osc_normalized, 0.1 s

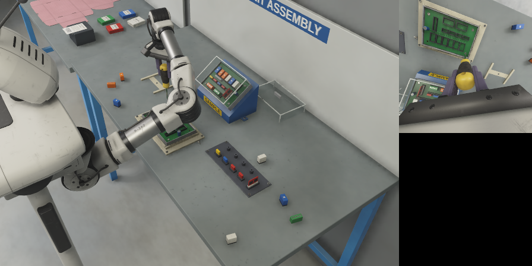R 691 275 193, 1 -1 -100, -51 86 -1, 31. Base. Camera 111 -853 1044, 40 62 -68, 83 -55 -1

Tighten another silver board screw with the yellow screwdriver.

[-0.003, -0.008, 0.000, 0.002, -0.003, -0.366, 0.60, 0.000, 0.000, 0.000]
